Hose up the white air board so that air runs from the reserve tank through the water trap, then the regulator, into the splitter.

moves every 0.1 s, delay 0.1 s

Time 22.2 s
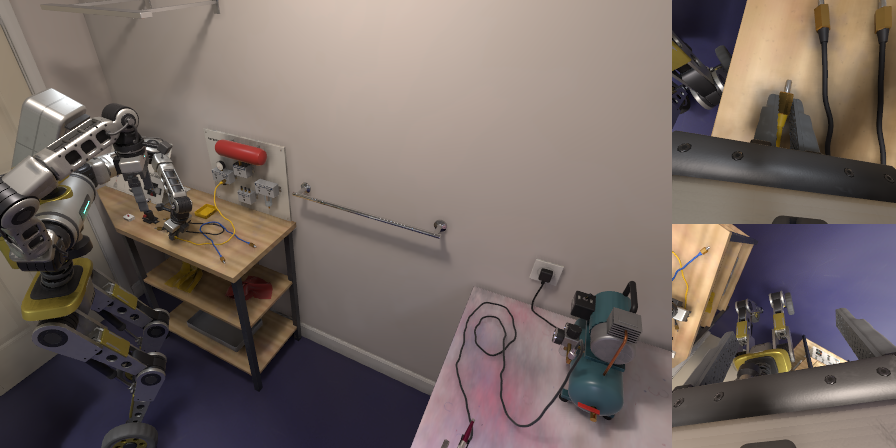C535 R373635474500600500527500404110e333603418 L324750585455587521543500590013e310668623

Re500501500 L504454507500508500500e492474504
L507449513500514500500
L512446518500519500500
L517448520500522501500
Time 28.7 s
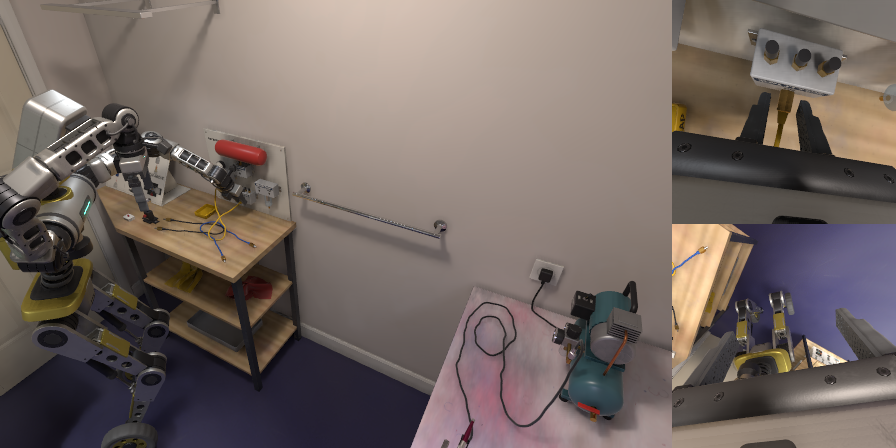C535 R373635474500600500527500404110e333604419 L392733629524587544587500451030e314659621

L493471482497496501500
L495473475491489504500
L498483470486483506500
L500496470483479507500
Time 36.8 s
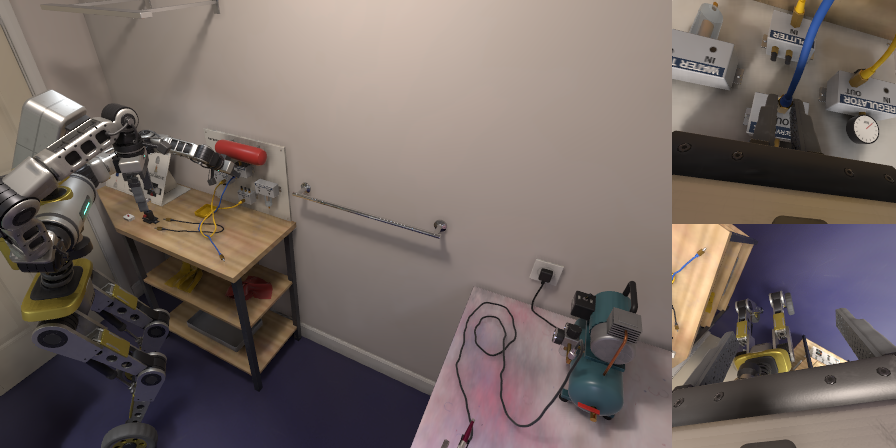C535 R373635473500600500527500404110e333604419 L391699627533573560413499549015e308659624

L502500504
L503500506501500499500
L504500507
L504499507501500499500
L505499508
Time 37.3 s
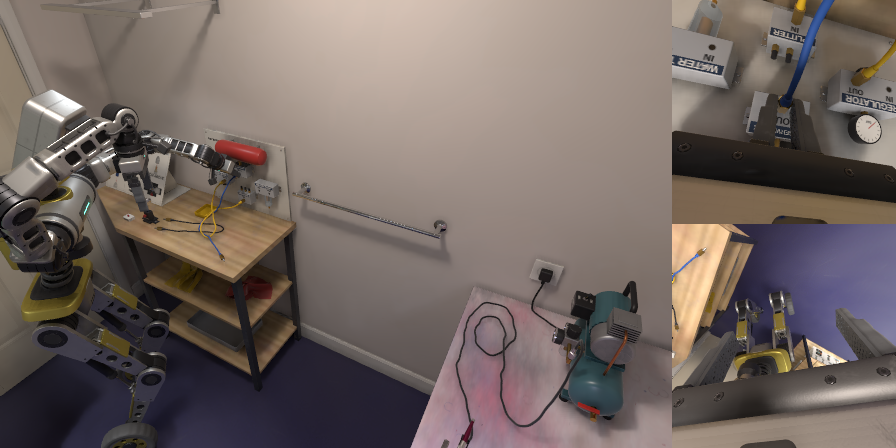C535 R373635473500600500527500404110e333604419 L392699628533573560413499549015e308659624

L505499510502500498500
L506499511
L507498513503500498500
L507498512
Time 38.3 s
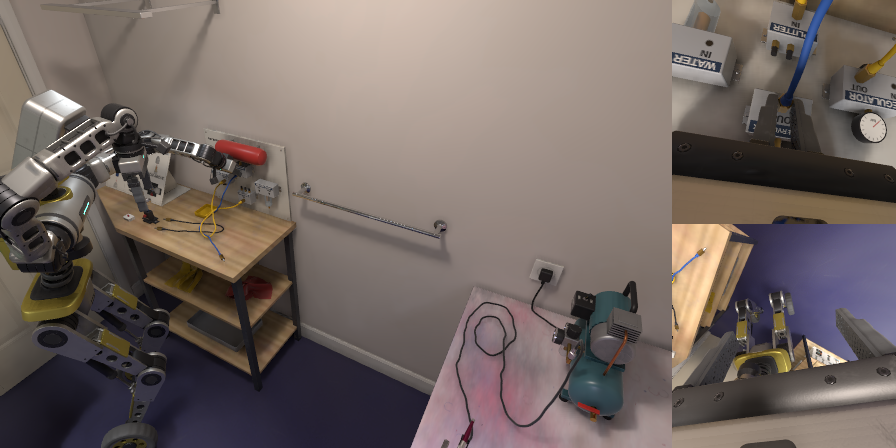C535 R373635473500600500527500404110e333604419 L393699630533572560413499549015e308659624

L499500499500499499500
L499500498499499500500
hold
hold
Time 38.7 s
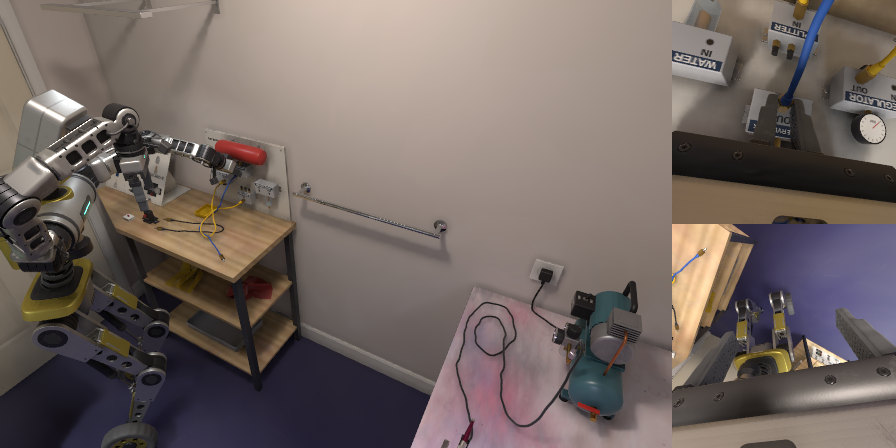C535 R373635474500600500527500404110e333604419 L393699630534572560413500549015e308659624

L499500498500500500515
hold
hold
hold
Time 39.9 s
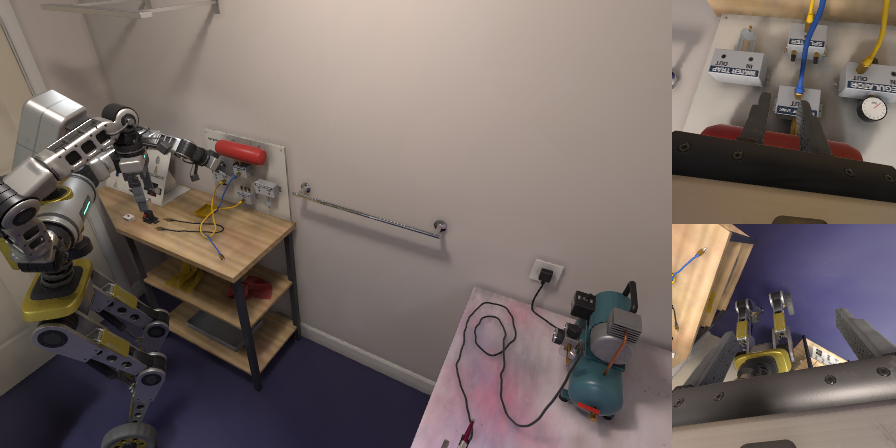C535 R373635474500600500527500404110e333604419 L387689612550571549430500572030e302656626

L498516467500529499500
L498521467500529499500
L499522469500529499500
L499526470500529499500
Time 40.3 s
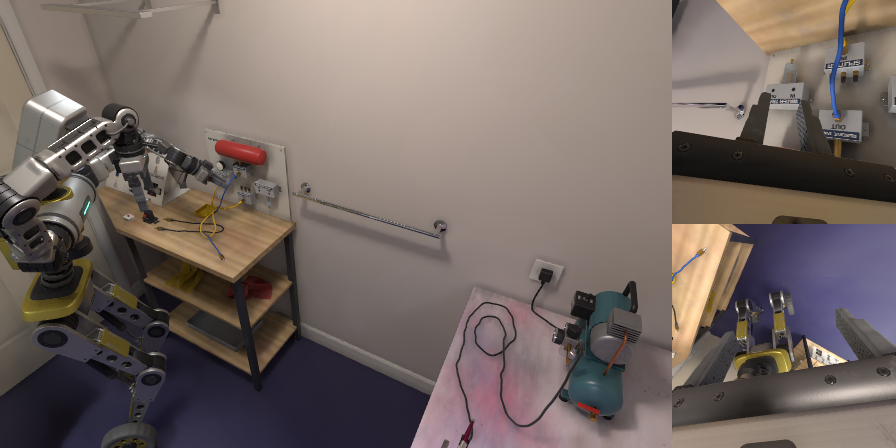C535 R373635474500600500527500404110e333604419 L387696597567570524466500594030e295658629

L499528471500529498500
L499529471500529498500
L498528472499529499500
L498527472499529499500e498503501
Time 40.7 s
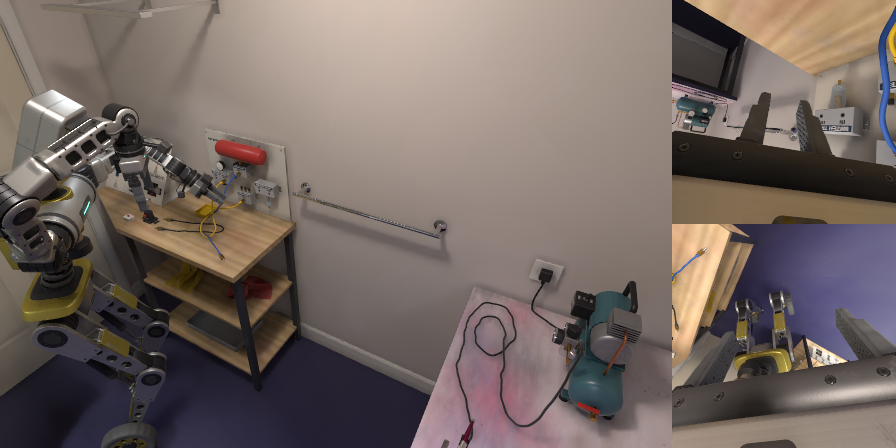C535 R373635474500600500527500404110e333604419 L386708585573568494508500600030e289664631

L498526472499529498500
L497524471499529498500
L495523471499529499500
L495520472499529499500
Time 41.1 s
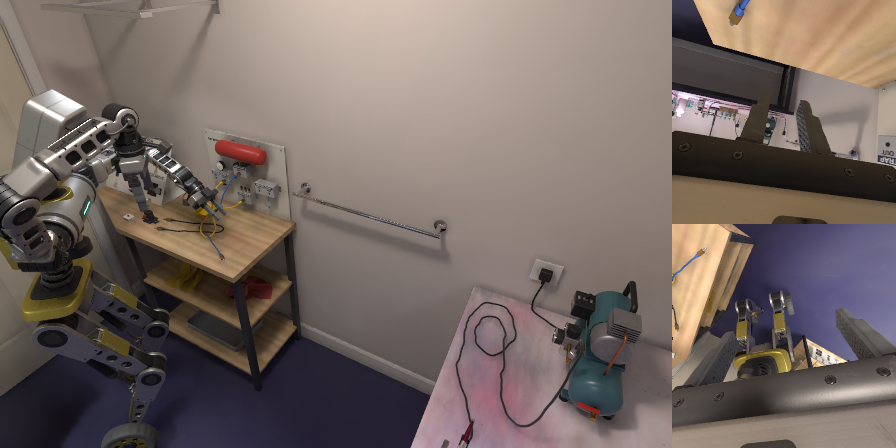C535 R373635474500600500527500404110e333604419 L385719573565567463549501587030e290665631

L495520473499528498500
L494522473499527498500
L493523475499525499500
L495524481499519499500
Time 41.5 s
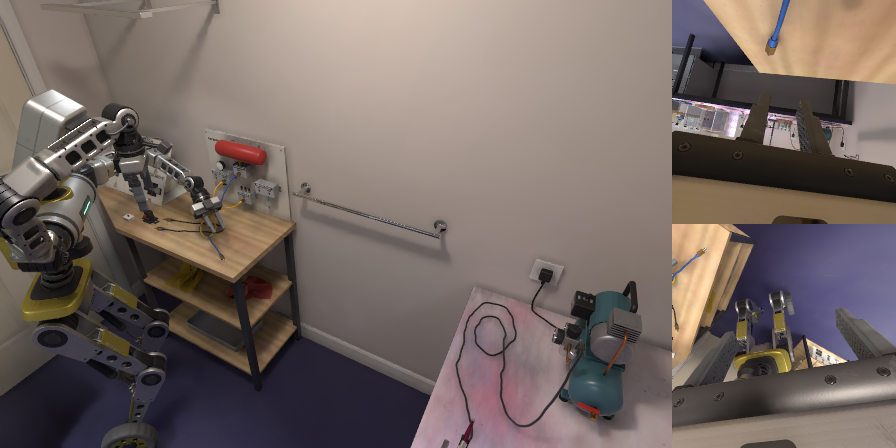C535 R373635474500600500527500404110e333604419 L383728562547565440579501562030e296670629

L496523488500512499500
L498515494500506499500
hold
L500501500500501500500
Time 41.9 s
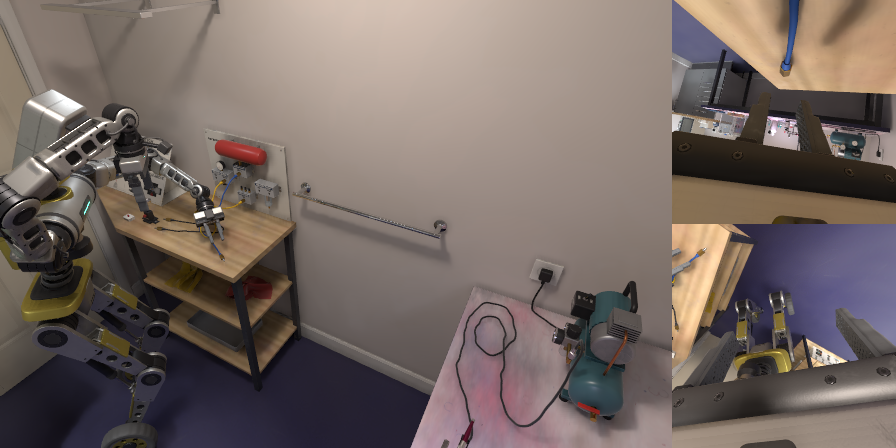C535 R373635474500600500527500404110e333604419 L382735557537564433587500549030e301678626

hold
hold
L503509492500496500500
L507518484501493500500
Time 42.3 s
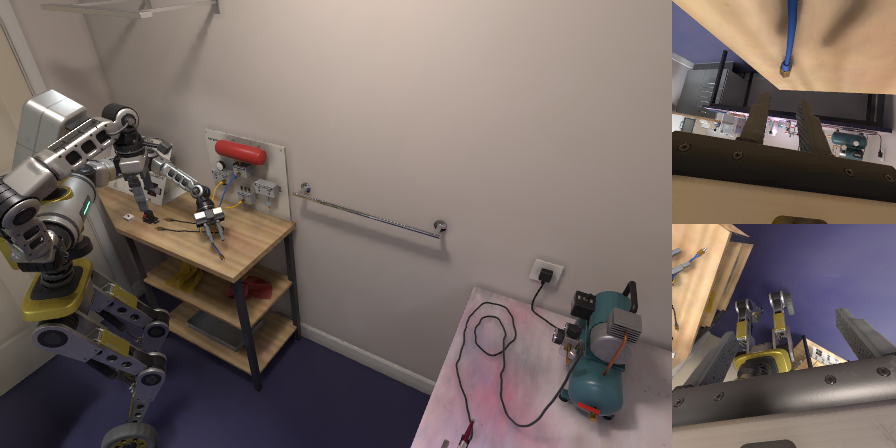C535 R373635474500600500527500404110e333604419 L382736557537564433587500549030e301678626

L508524481501492500500
L507525484500493500500
L504523491500496500500
L501518497
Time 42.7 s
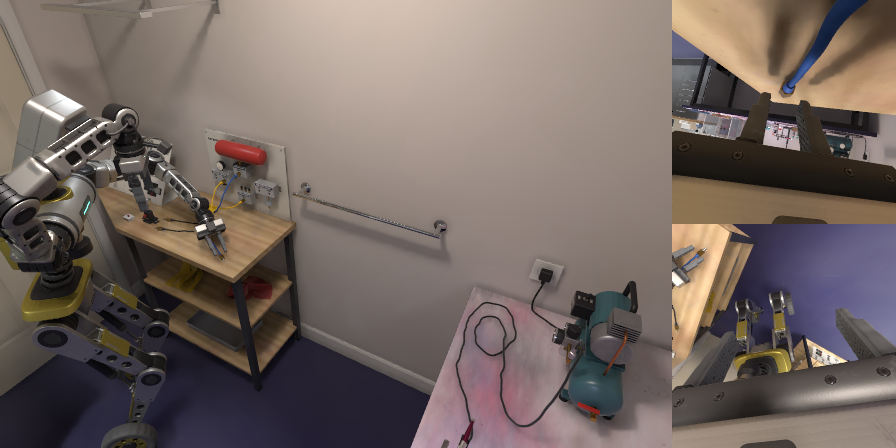C535 R373635474500600500527500404110e333604419 L385746549544564437582500557030e307680623

L500510501
L500503500
hold
L500500500500500500469
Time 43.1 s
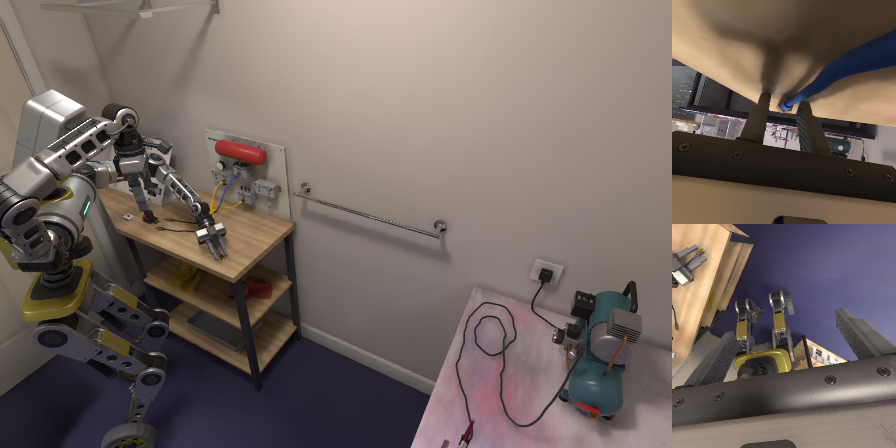C535 R373635474500600500527500404110e333604419 L385749549544565438582500558030e308683621

hold
hold
hold
hold
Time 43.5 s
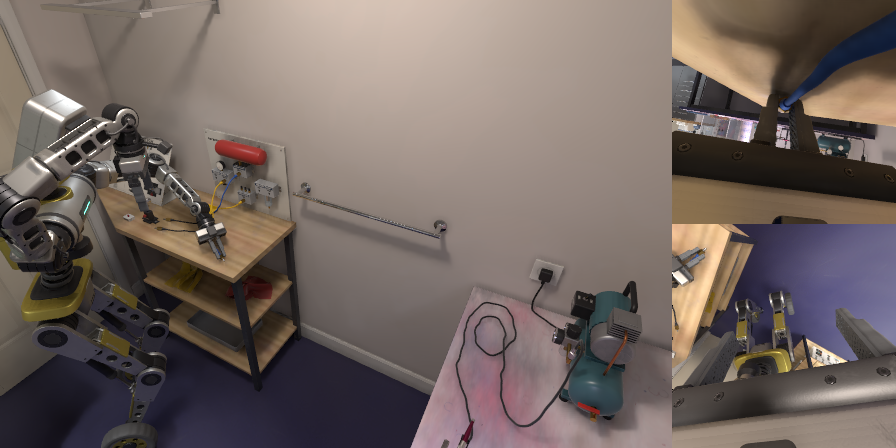C535 R373635474500600500527500404110e333604419 L385749549544565438582500558014e308683622

hold
L501485501500498500500
L502471503501496501500e503472505
L505471508503491502500
L507481514504486504500e505466502
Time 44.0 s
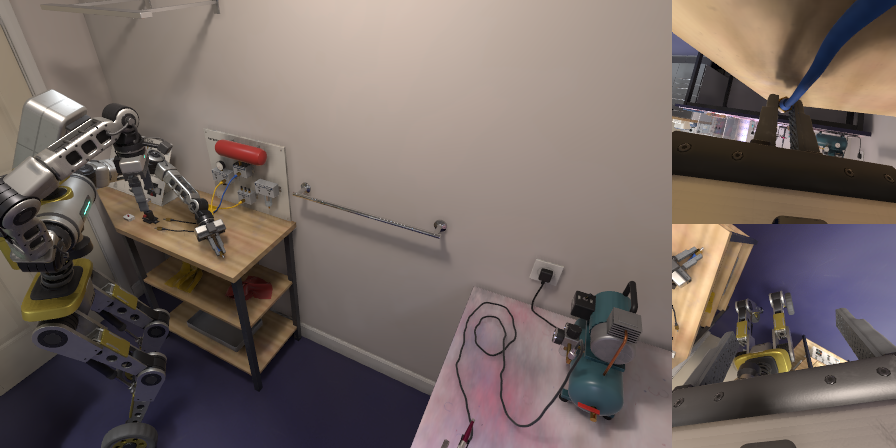C535 R373635474500600500527500404110e333604419 L385743550546565439580500560014e308677623

L509485517504482505500e498483503
L510488521504478506500
L512490525505474506500
L513491528504471506500
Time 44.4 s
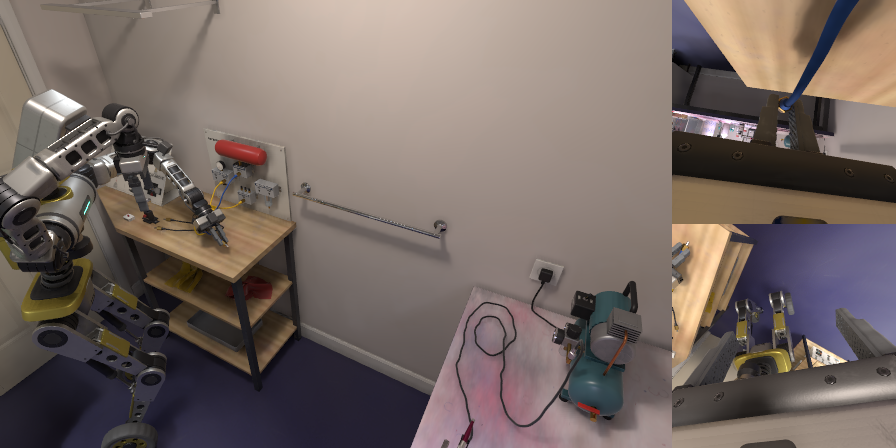C535 R373635474500600500527500404110e333604419 L389736557554572456563501578014e308669624

L513491529503471505500
L513491529502471505500
L513490528501471505500e509497495
L512488528501471503500e510494495
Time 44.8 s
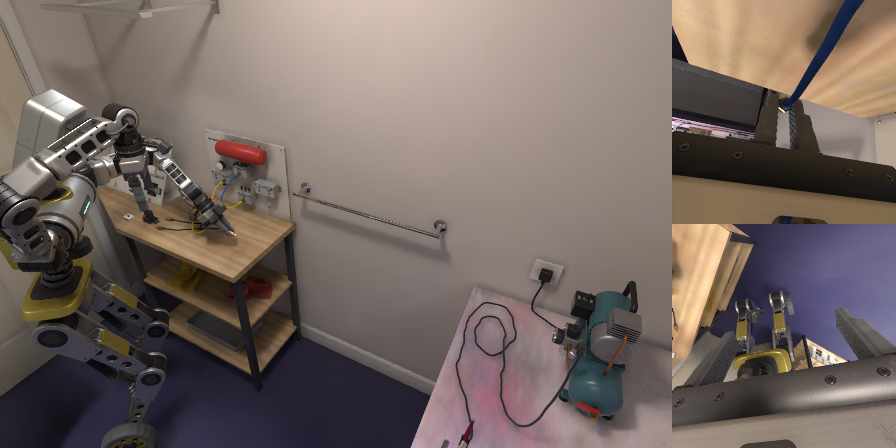C535 R373635474500600500527500404110e333604419 L394733569561578484526500597014e308670624

L512486529501471500500
L512485529501472498500
L512483528501472496500
L510483526502472495500e511492493
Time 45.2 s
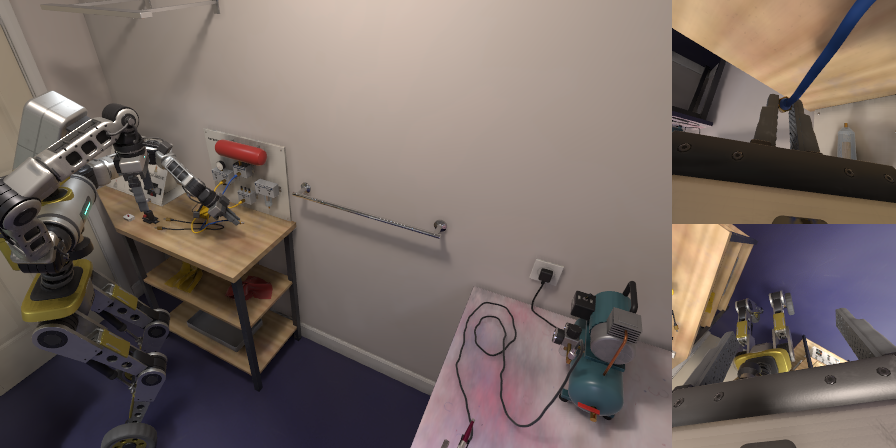C535 R373635474500600500527500404110e333604419 L399727581561579510484499599014e312668621

L509483524502472493500e515490490
L509483524504472492500e517493488
L508485525505473493500e517500486
L508483525506473493500e518499485
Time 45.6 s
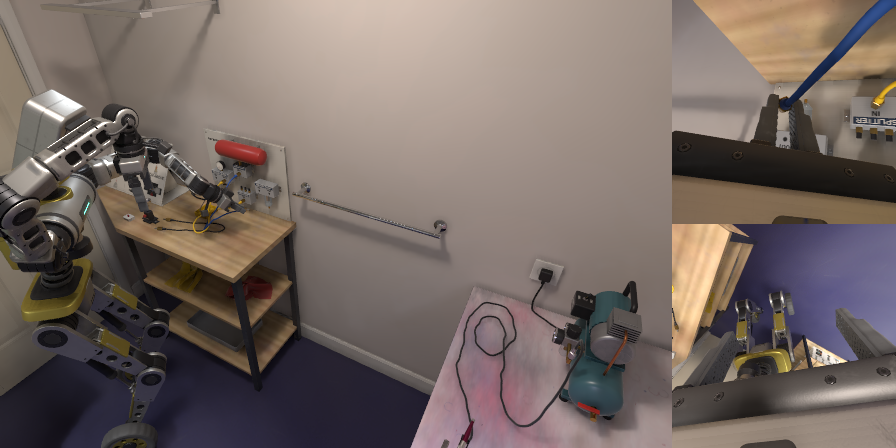C535 R373635473500600500527500404110e333604419 L403720592558572538446500584014e318666618

L507486525507474493500
L509490526507476494500
L510494527506480496500
L510499525504488498500
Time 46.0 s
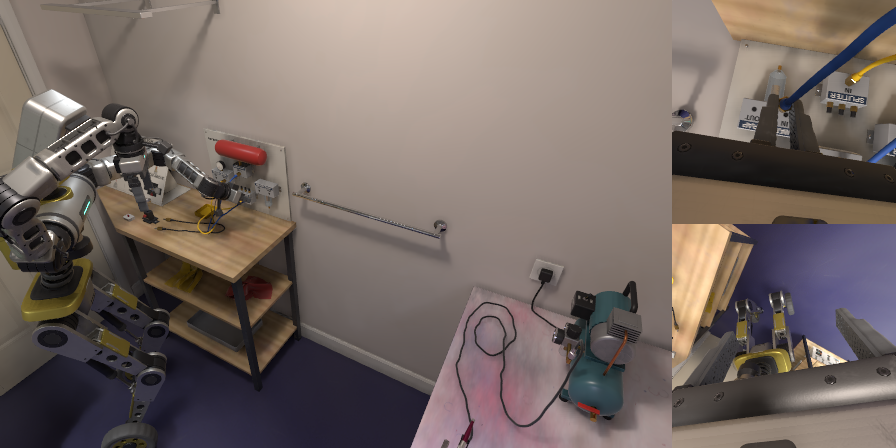C535 R373635474500600500527500404110e333604419 L407714603545562564418500558014e326666611

L509501520
L506501511
hold
hold
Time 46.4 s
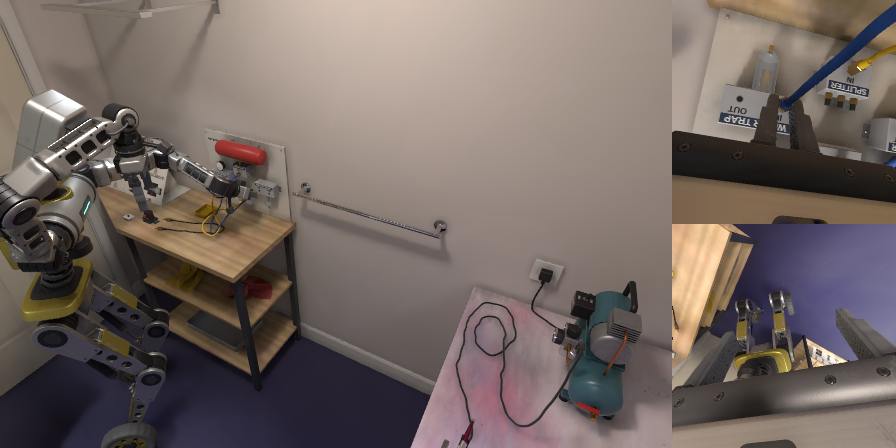C535 R373635474500600500527500404110e333604419 L411714612539559571413499549014e328667608

hold
L500500501
L501501502
L502501504500500499500
L503501504
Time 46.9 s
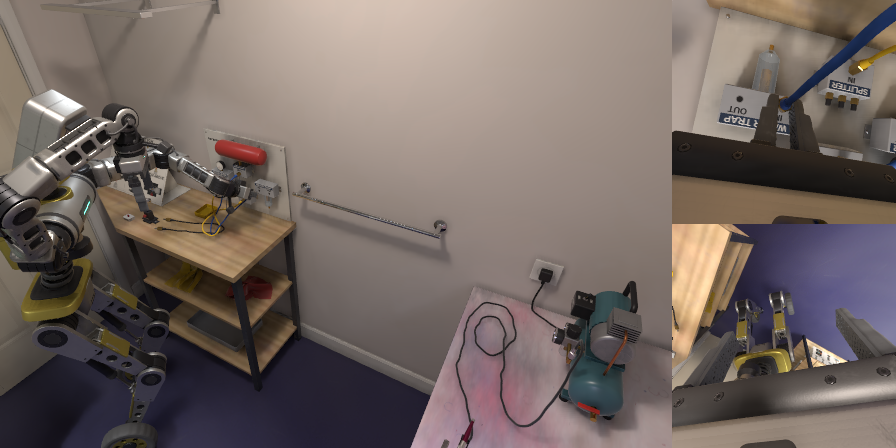C535 R373635474500600500527500404110e333604419 L411714612539559571413499549014e328667608

L503500505
L503500504
L502500504
L502500504
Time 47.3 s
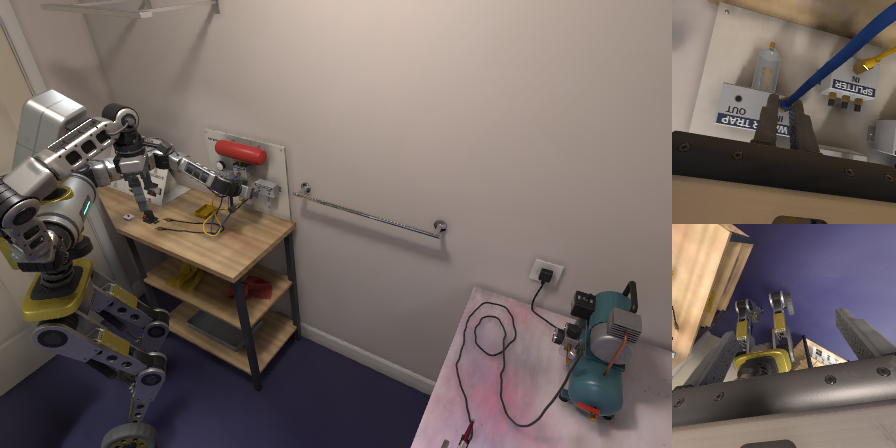C535 R373635474500600500527500404110e333604419 L412714614540559571413500549014e328667608

L502500504
L502500504
L502500503
L502500503
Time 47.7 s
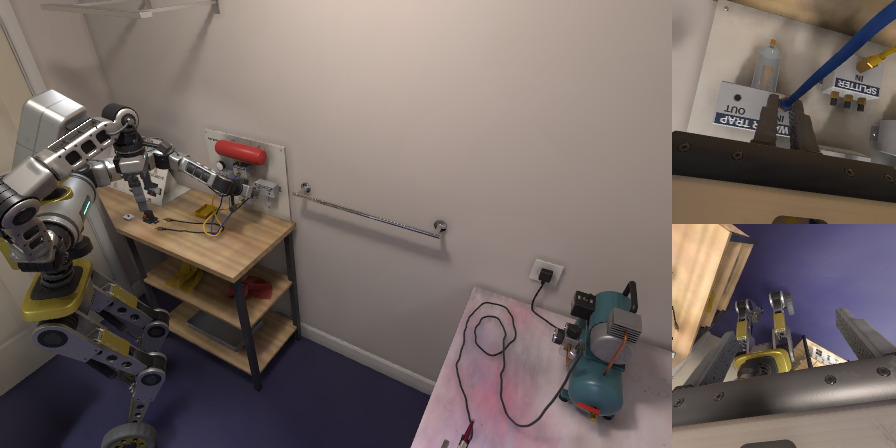C535 R373635474500600500527500404110e333604419 L413714615540559571413500549014e328667608

hold
hold
L501500503
L502500505
L503500506
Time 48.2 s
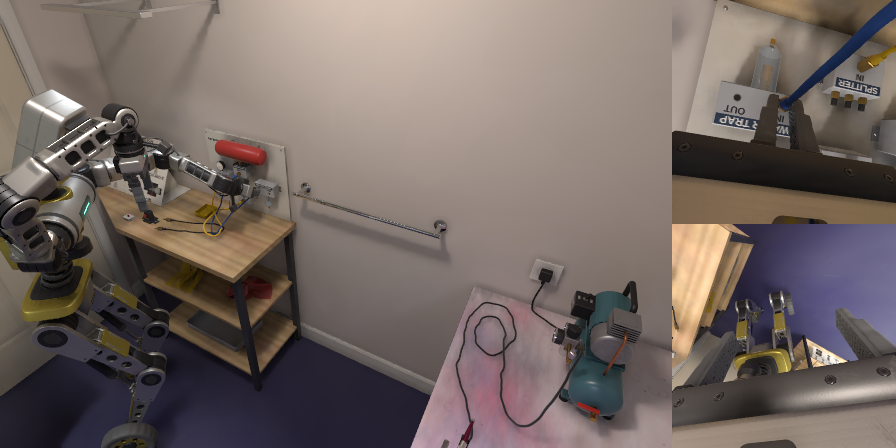C535 R373635473500600500527500404110e333604419 L413714616540559570413500549014e328667608

L504499508
L504499508501500499500
L505499509
L506498510502500499500
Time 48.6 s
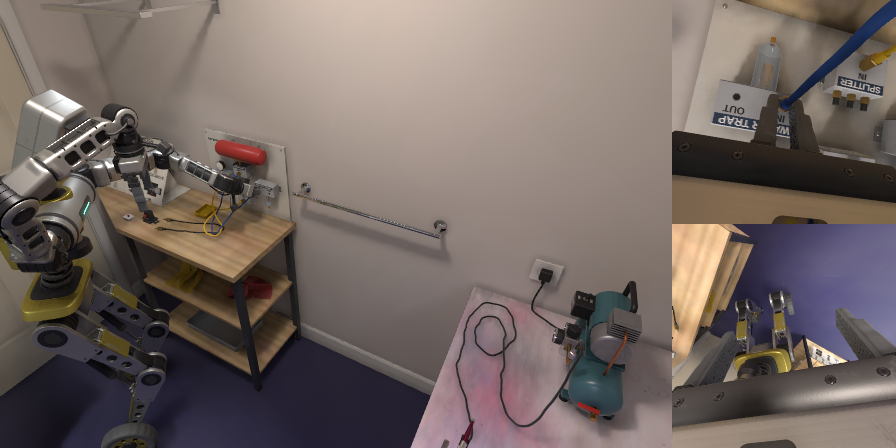C535 R373635473500600500527500404110e333604419 L414714617540559570413500549014e328667608

L506498512502500498500
L507498513503500498500
hold
hold
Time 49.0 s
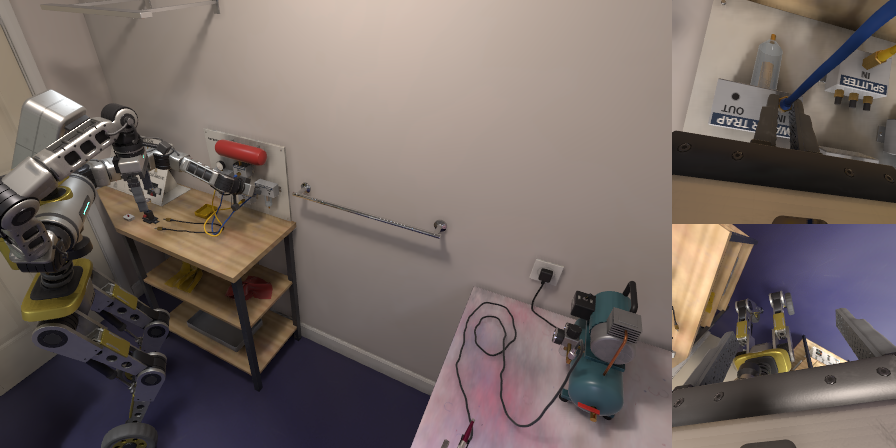C535 R373635473500600500527500404110e333604419 L414714618539559571413499549014e328667608

hold
L503498507501500498500
L502498504
L500499501500500499500
L499500499499500500500
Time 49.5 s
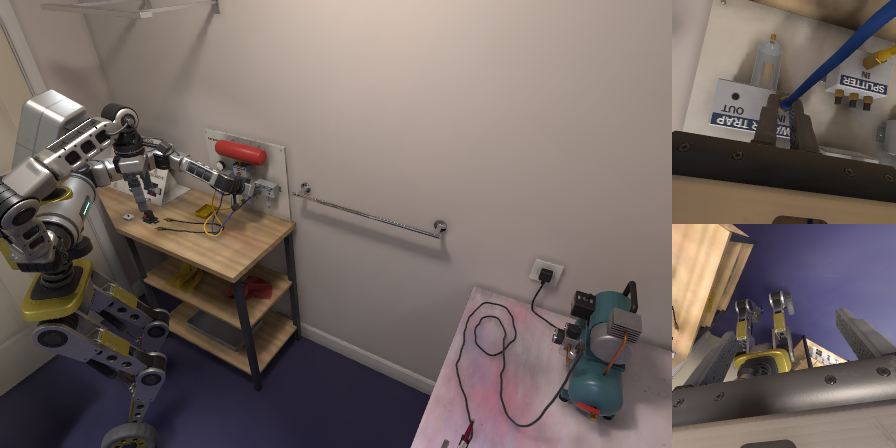C535 R373635473500600500527500404110e333604419 L414714618540558571413500549014e328667608

L499500498
hold
hold
L499500498500500500517
hold
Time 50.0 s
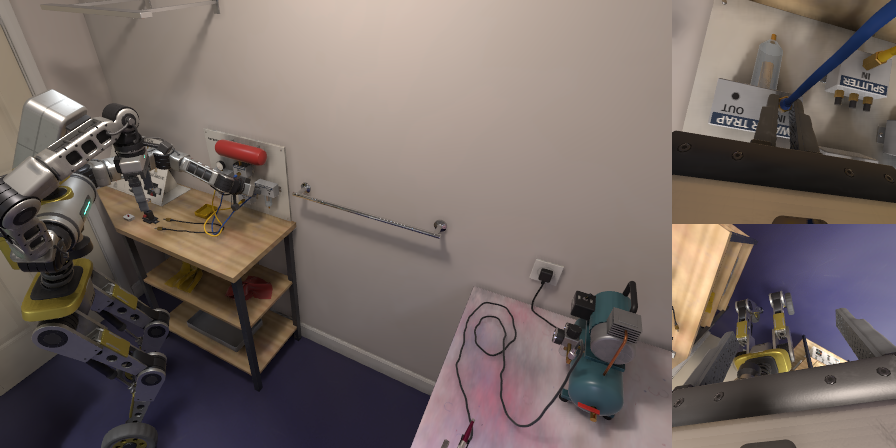C535 R373635474500600500527500404110e333604419 L414714618540559571413500549014e328667609

hold
hold
L497495495
L491487485
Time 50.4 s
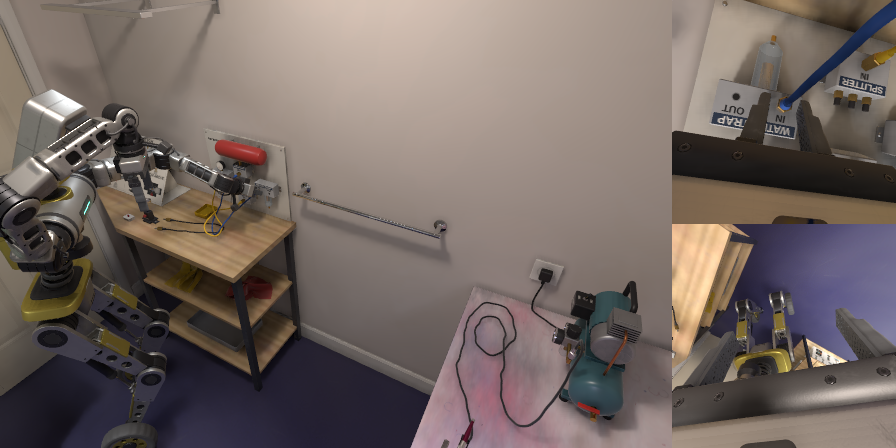C535 R373635474500600500527500404110e333604419 L414714617540559571413500549031e328667608

L482481476497502502500
L471480472492507505500
L462486474488512508500e474486524
L456497477485515511500e467490527
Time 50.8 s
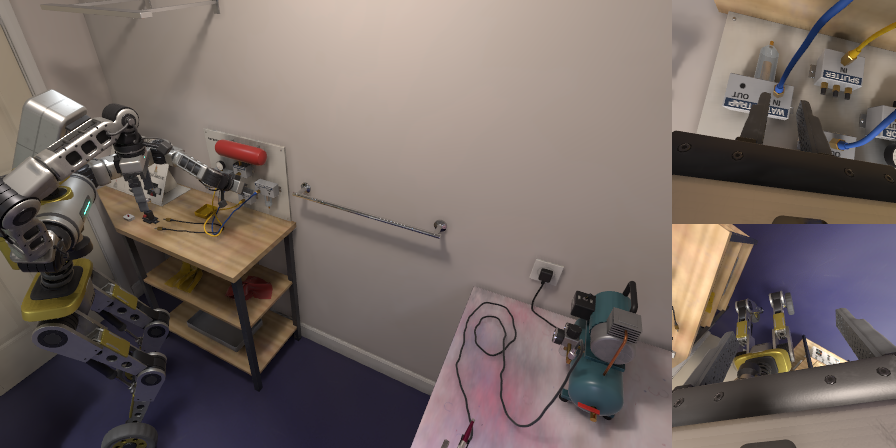C535 R373635473500600500527500404110e333604419 L405706607542565563417500555031e324664612

L454506481484517514500e464495526
L453511485484518516500
L453513489484517516500
L453516493485517517500
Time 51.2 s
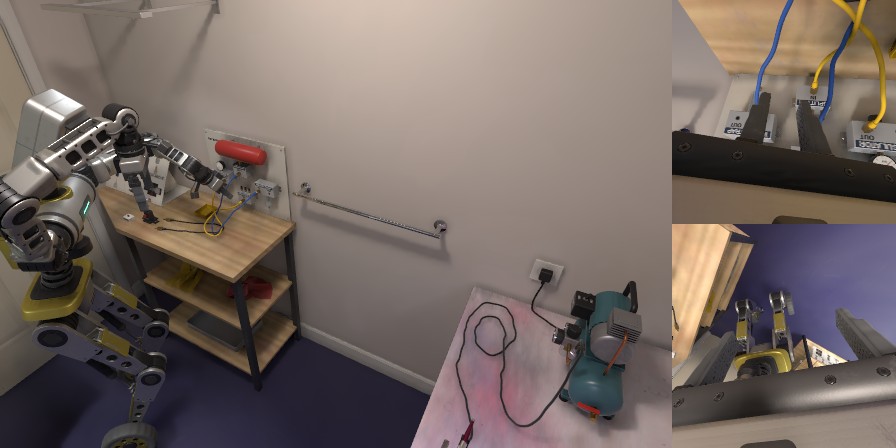C535 R373635474500600500527500404110e333604418 L385709599539585536432500574031e309661623

L452517499487518518500
L451518504488518519500
L450518509489518520500
L451518512490518520500
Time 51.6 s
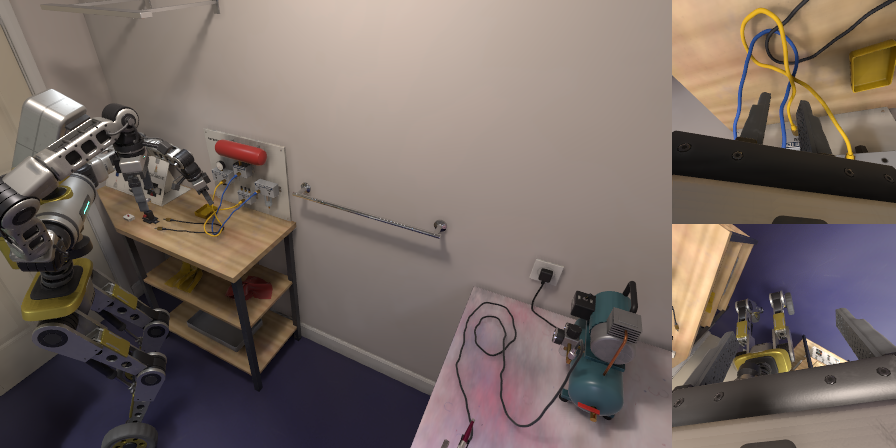C535 R373635474500600500527500404110e333604418 L365716600521597512453500588031e293663630

L450518515492517521500
L450517517493517521500
L450514518494517521500
L451512518496517522500
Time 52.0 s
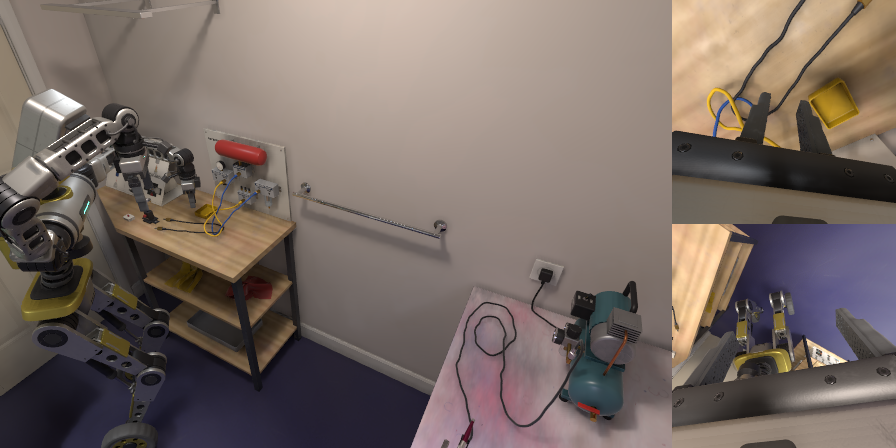C535 R373635474500600500527500404110e333604418 L344723606493600498478500597031e281665632

L451511518498518522500
L451512517499518522500
L453513516501517521500
L458515514502515519500
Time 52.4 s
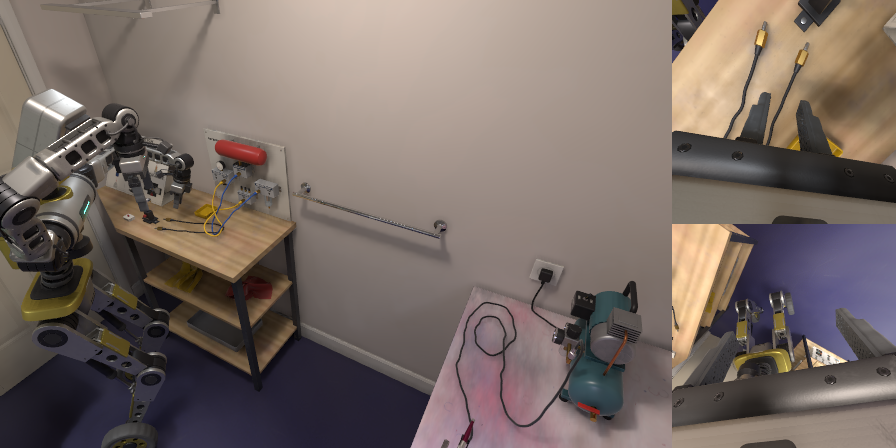C535 R373635474500600500527500404110e333604418 L323728613462592501503500600031e276666633

L467517511502512515500
L478519508502508510500
L489515504501504505500
L497507502
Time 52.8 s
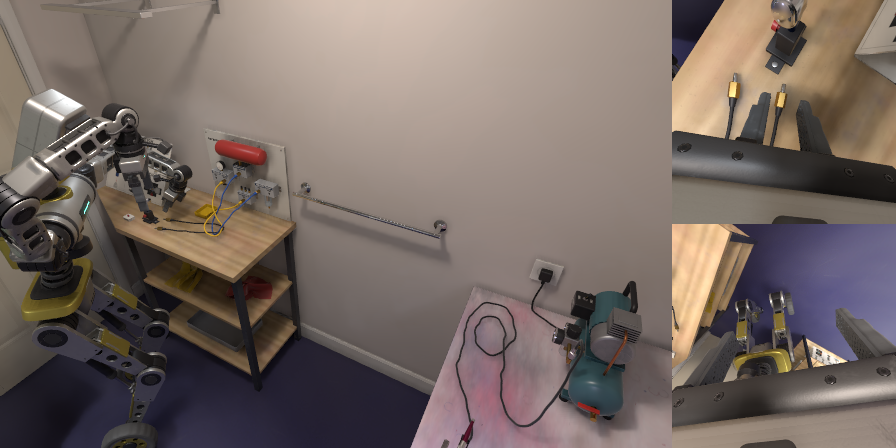C535 R373635474500600500527500404110e333604418 L310735618446583511519500598031e274668633

hold
L500500500
hold
L499506500
L498516500e505500500
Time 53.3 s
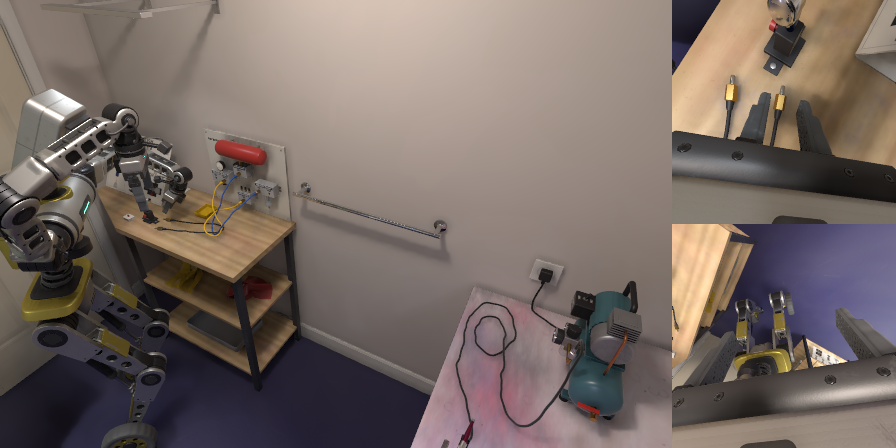C535 R373635474500600500527500404110e333604418 L310736618445583511519500598031e274669633

L498524500
L499525500
L498523500
L499518500
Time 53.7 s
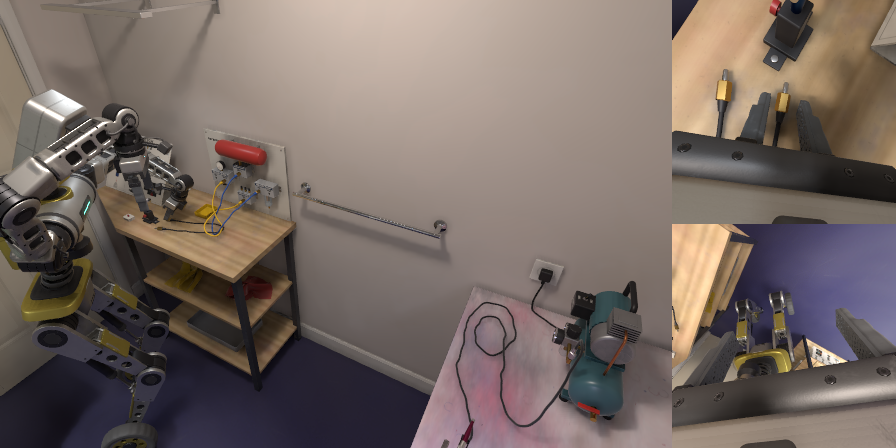C535 R373635474500600500527500404110e333604419 L309746618445583511519500598031e277670632

L500511500
L500505500
hold
L500501500500500500469
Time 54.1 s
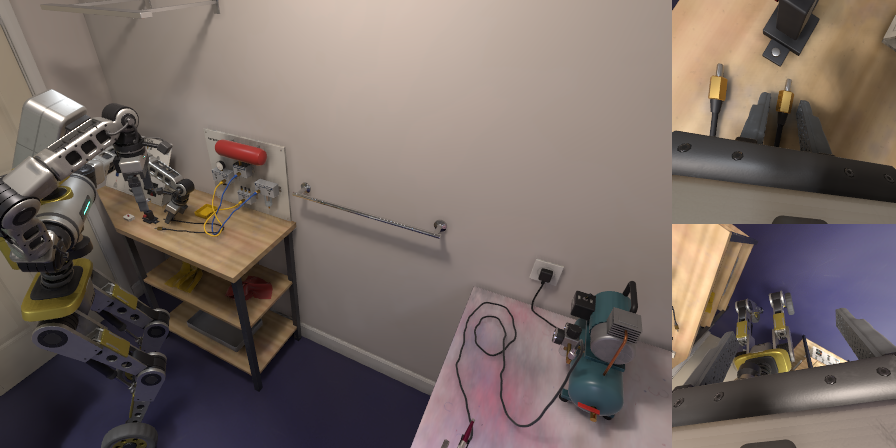C535 R373635474500600500527500404110e333604419 L309750618445583511519500598030e278671632

hold
hold
hold
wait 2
L500485501500501500500
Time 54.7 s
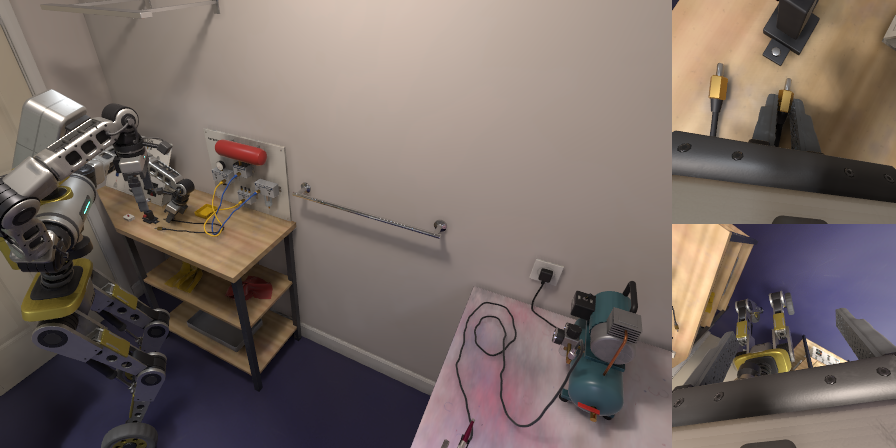C535 R373635473500600500527500404110e333604419 L309750618445583511519500598015e278671632

L501469501500504500500
L505462503500513500500
L509465506500523500500
L513472508500528501500
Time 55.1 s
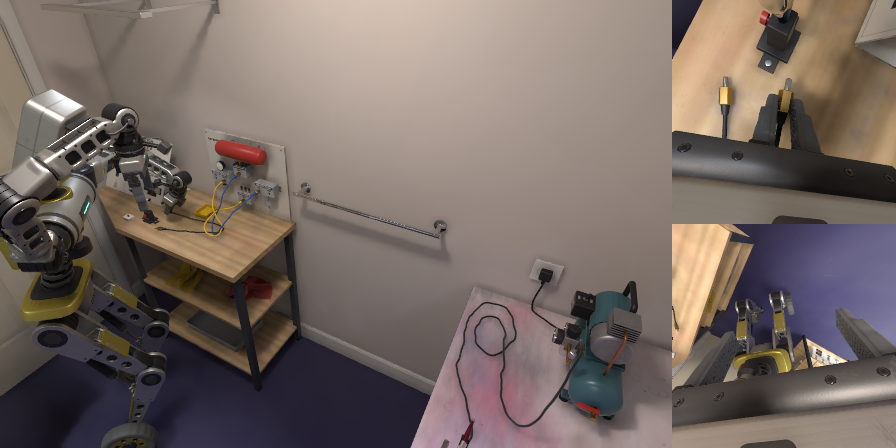C535 R373635474500600500527500404110e333604419 L310738619448583518532500595015e275669633

L516478509501529501500
L518482510501529500500
L521483511500529500500
L524483512500529500500
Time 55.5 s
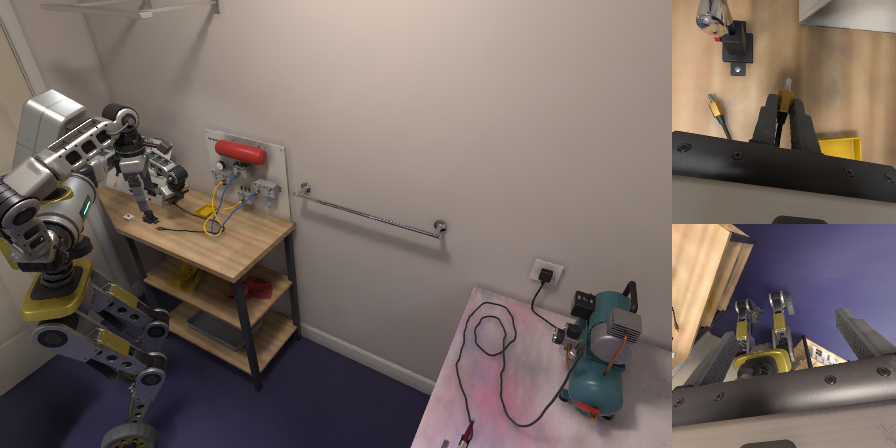C535 R373635474500600500527500404110e333604419 L317729623460583539569500573015e277667633

L527482513500529500500
L530483514500529500500
Re499500500 L531484514500529500500e501492500
L531485512500529500500
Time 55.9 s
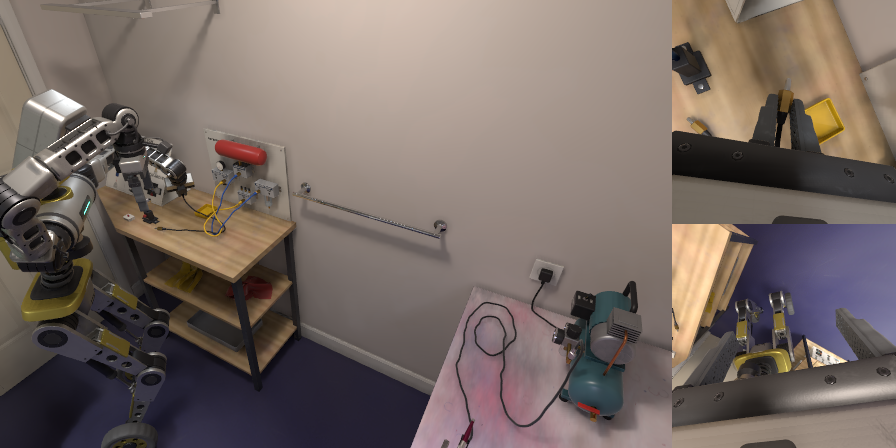C535 R373635474500600500527500404110e333604419 L329721628479583552593500538015e277665633

L530486510500529500500
L529488508500529500500
L527489506500529500500
L526491505500529500500
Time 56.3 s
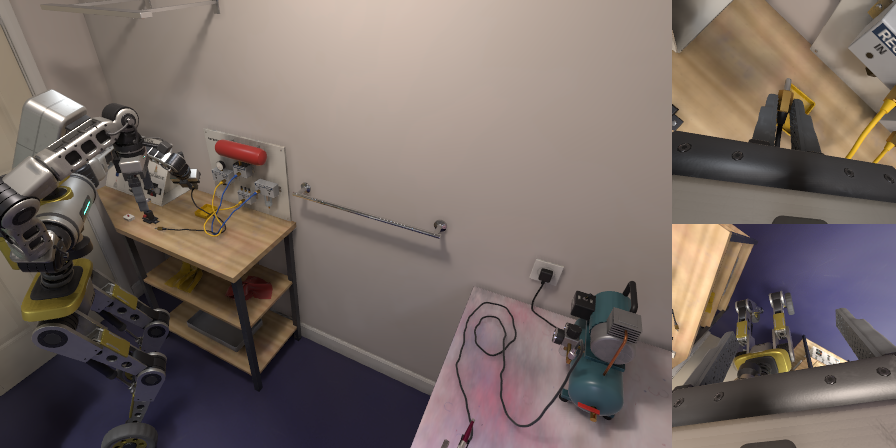C535 R373635474500600500527500404110e333604419 L342716632502583556600500496015e276663633

L525493505500529500500
L524497508500526500500
L523501512500521500500
L518503515500512499500
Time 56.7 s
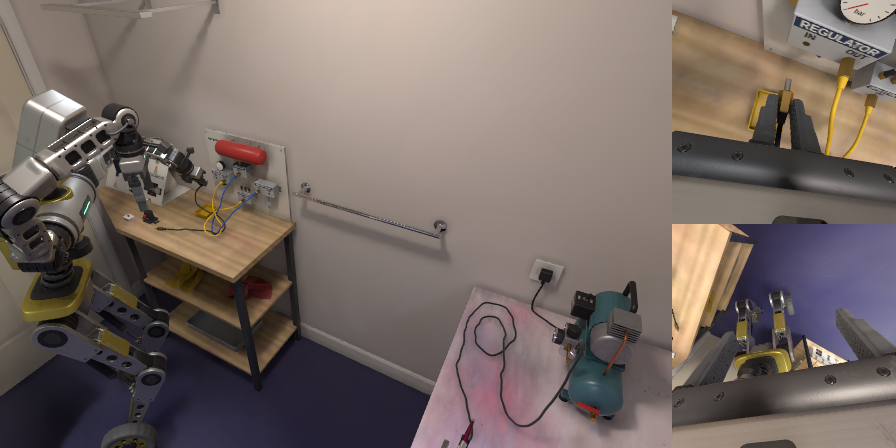C535 R373635474500600500527500404110e333604419 L352713635523583551591501458015e272663633

L513503516500505499500
L506501510
L502500503
L500500500
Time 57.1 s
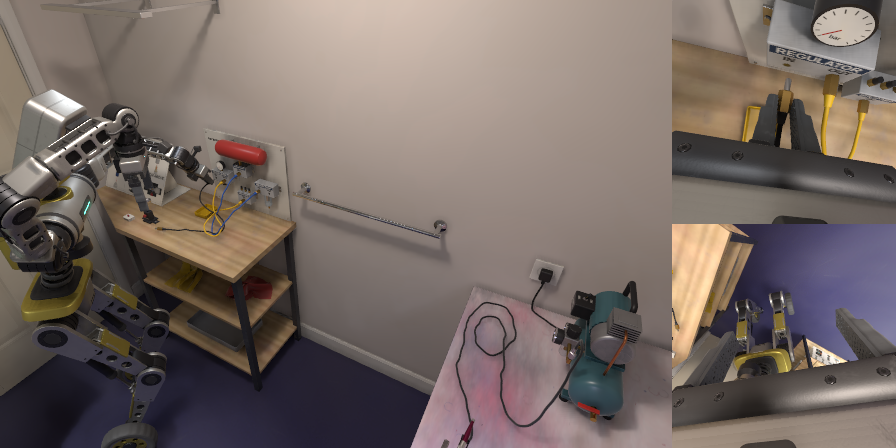C535 R373635474500600500527500404110e333604419 L357714641528583549587500451015e272663633

hold
hold
L499500502
L499500505
L499500506499500501500
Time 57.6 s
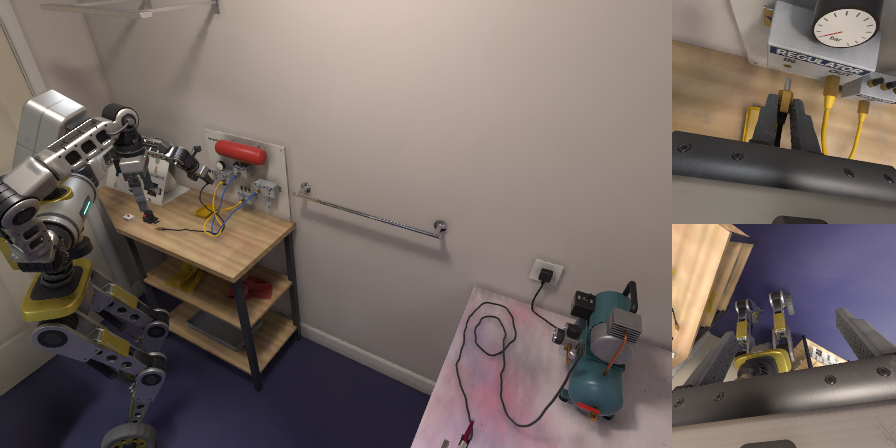C535 R373635474500600500527500404110e333604419 L357714641528583549587500451015e272663633

L500500505
L501499505
L502499504
L503500504
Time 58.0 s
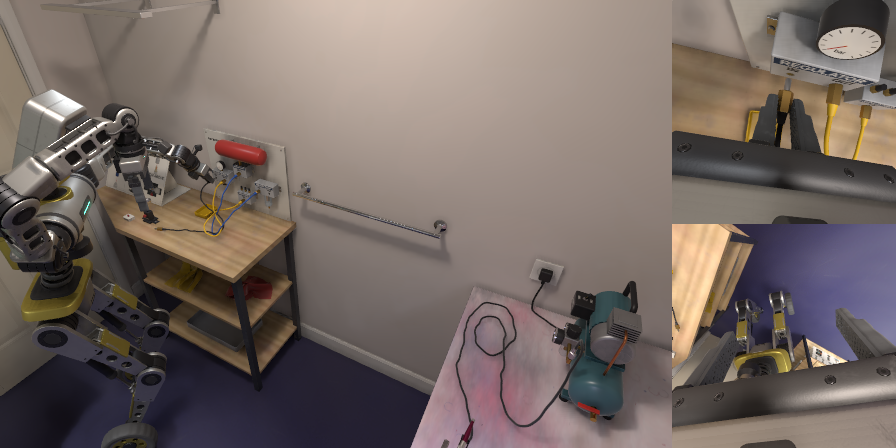C535 R373635474500600500527500404110e333604419 L357714644527583548587500451015e272663633

L503500504
L502500504
L501500503
L501500503
